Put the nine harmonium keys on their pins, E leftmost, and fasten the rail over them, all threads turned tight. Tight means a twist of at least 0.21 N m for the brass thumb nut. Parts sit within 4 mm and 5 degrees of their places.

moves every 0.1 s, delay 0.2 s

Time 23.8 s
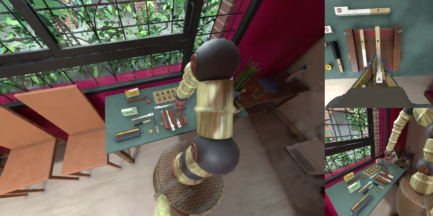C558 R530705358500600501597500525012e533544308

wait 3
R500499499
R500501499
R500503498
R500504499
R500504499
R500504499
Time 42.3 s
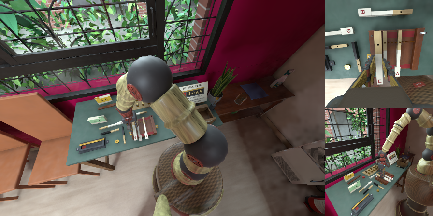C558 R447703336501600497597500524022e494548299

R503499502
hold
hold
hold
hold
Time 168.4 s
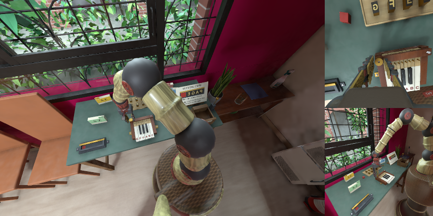C558 R438706355500600500595500531033e487556309

R501498500500442500500
R501499499500446500500
R501499500500464500500
hold
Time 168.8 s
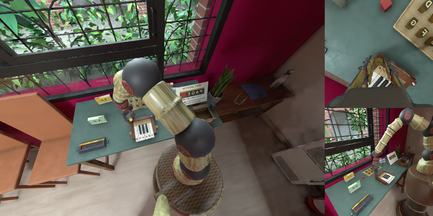C558 R438706355500600500545500589033e487556309

R501498500500497501500
R501498499500500501485
hold
hold
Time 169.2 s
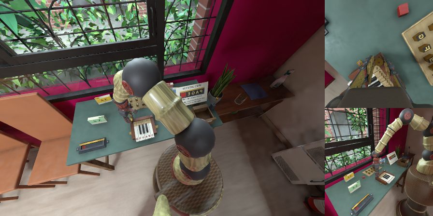C558 R438706355500600500532500595033e487556309

hold
hold
hold
R502498499
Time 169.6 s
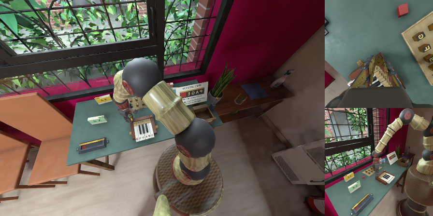C558 R438706355500600500533500595026e487556309

hold
R502498499500500500490
hold
hold
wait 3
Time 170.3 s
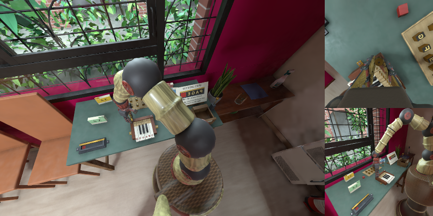C558 R438706355500600500533500595026e488556309

hold
R502498499500521500500
R502498499500543500500
R502498499500555500500
R502498499500556500500
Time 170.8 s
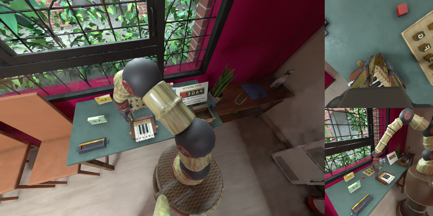C558 R438706355500600500540500592025e488556309

R502498499500556500500
R502498499500554500500
R502498499500542500500
R502498499500529500500
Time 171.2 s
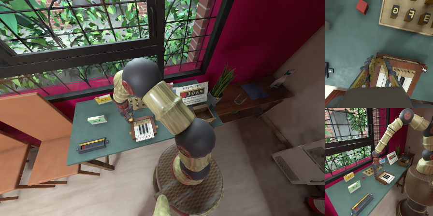C558 R438706355500600500592500539025e488556308

R502498499500521500500
R502498499500519500500
R502498499500518500500
R502498499500519500500
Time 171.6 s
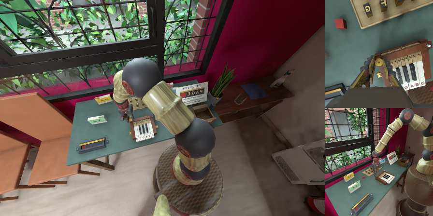C558 R438706355500600500600500490025e487556308

R502498499500522500500
R502498499500524500500
R502498499500520501500
R501498500500493500500
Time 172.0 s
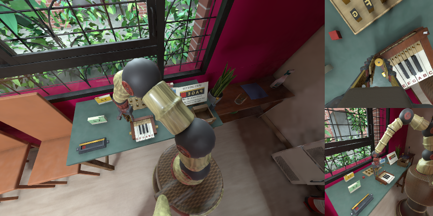C558 R438706355500600500593500464025e487556309

hold
hold
hold
hold
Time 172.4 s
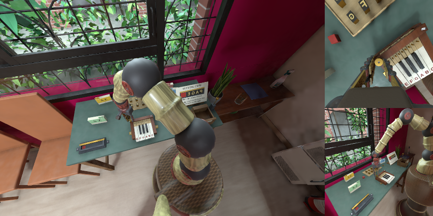C558 R438706355500600500594500466025e487556309

R501498499500506500500
R501498499500512500500
R501498499500516500500
R501498500500516500500
R501498500500511500500
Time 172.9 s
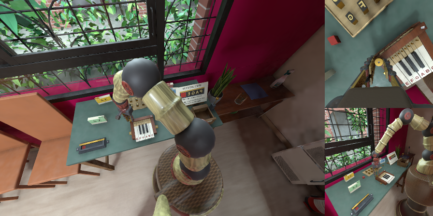C558 R438706355501600500590500457025e487556309

R502498500500506501500
hold
hold
R501498500501501500510
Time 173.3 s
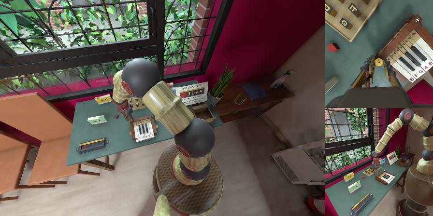C558 R438706355501600500585500447026e487556309

R501498500500501500508
hold
hold
hold
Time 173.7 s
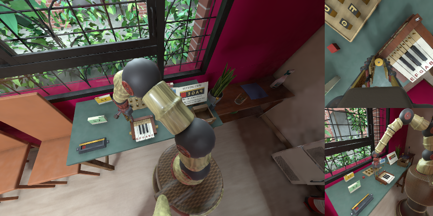C558 R438706355500600500584500446026e487556309

hold
hold
hold
R502491499501499500509
R502484499501498500500
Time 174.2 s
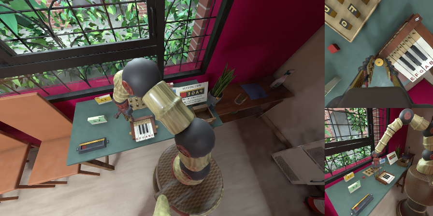C558 R438706355500600500584500446034e487556309

R504481501500495500500
R507485504500491500500
R515493512500487500500
R523500518500483500500
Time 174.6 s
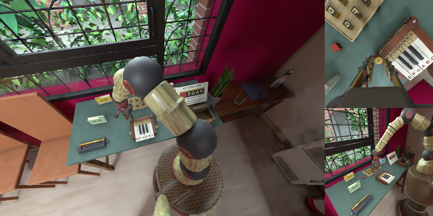C558 R438702355500600501586500448034e489554307

R533504524500478500500
R539505529500473500500
R545506534500469500500
R549507538500466499500
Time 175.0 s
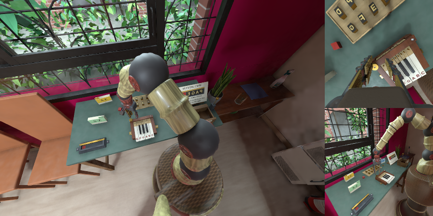C558 R446701362500600500595500469043e494553310

R552507540501464499500
R552507541501463499500
R552507541501463500500
R552507540501463499500
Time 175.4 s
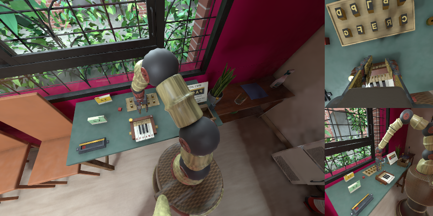C558 R465705376500600500599500514043e501555318

R552507540501463499500
R550506540501464499500
R547506537501467499500
R542505533501471499500
